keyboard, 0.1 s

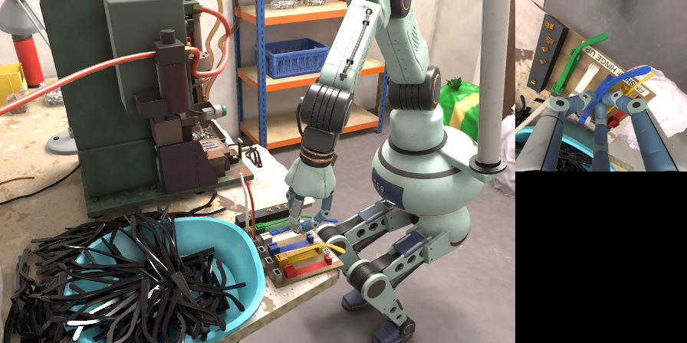R 72 533 726, -15 99 3, 47 10 -88, 9, tips 0 -17 148, 9 5 146, -9 5 147. Base. Camera 593, -1 49 87, 100 3 0

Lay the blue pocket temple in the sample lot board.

> f5 s1 k1 e1 l1 x3
